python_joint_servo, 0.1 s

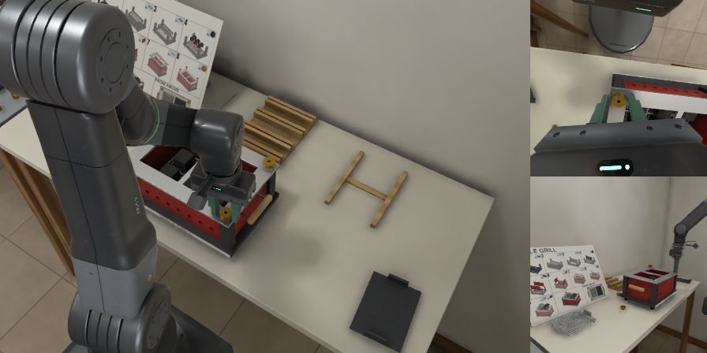R joints -17 17 121 0 42 5, 350 23 155, 0 0 -100, -22 98 0, 33. Torso joints 533. Base. Camera -95 -343 984, 53 33 -78, 55 -84 2
arm.servo_j([-0.305, 0.295, 2.108, -0.001, 0.735, 0.084])
arm.gripper.move(0.033)
torso.move(0.533)
base.move(0.000, 0.000, 0.000)

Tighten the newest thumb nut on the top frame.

arm.servo_j([-0.304, 0.297, 2.106, 0.000, 0.735, -0.380])
